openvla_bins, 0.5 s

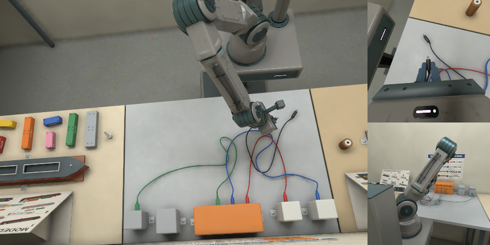R 326 -8 1114, 58 7 81, 39 85 -35, 11. Base. Camera 1155, -10 -34 -94

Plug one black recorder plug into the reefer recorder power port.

89 164 117 136 154 197 0 128 128 128
